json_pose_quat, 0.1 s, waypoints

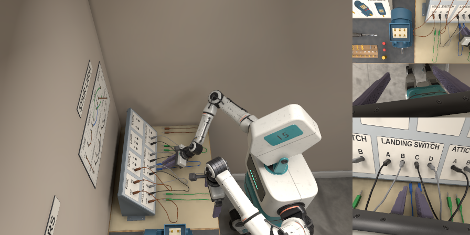R 521 -355 856, 69 -15 -71, -22 -98 0, 24. L 365 74 1229, 0 0 -100, 0 -100 0, 128. Base. Camera 580 608 2427, -9 -64 -76, -99 17 -2
{"right": {"position": [0.521, -0.355, 0.856], "rotation": [0.041, 0.919, -0.104, 0.378], "gripper": 0.024}, "left": {"position": [0.365, 0.074, 1.229], "rotation": [0.000, 1.000, 0.001, 0.000], "gripper": 0.128}, "base": [0.000, 0.000, 0.000]}

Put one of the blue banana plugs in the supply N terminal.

{"right": {"position": [0.534, -0.358, 0.841], "rotation": [0.041, 0.919, -0.104, 0.377]}}
